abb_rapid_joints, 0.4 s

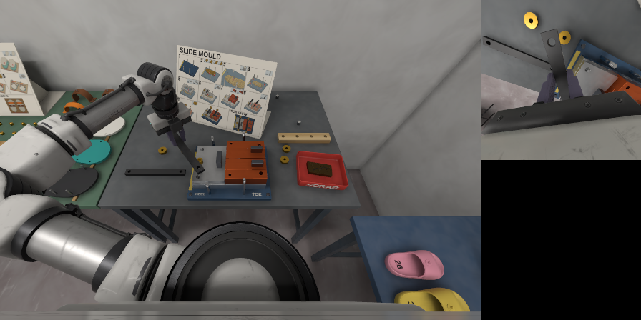R joints -79 98 91 107 -97 -87 115, 679 212 119, 0 2 -100, 60 -80 -1, 24. Torso joints 648. Base. Head 0 54. Camera 243 0 609, 58 0 -81, 0 -100 0
MoveAbsJ [-79.0,98.4,91.2,106.9,-96.6,-86.7,115.2], vmax, fine, tool0;
g_MoveTo 23.6;
Set_torso [648.0];
Set_base [0.0,0.0,0.0];
Set_head [0.1,54.4];

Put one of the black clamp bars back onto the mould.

MoveAbsJ [-73.4,98.5,89.1,113.7,-97.9,-87.6,132.4], vmax, fine, tool0;
g_MoveTo 0.0;
Set_head [-0.1,54.3];
